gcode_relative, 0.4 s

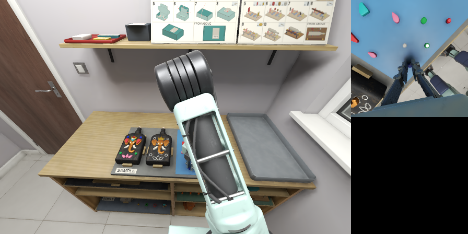R 400 74 42, 0 0 -100, -58 -81 0, 14. Base. Camera 5 139 733, 77 4 -64, 5 -100 0

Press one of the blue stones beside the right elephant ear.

G91 G1 X23.3 Y18.9 Z25.7 A0.0 B0.0 C0.0 S9.1
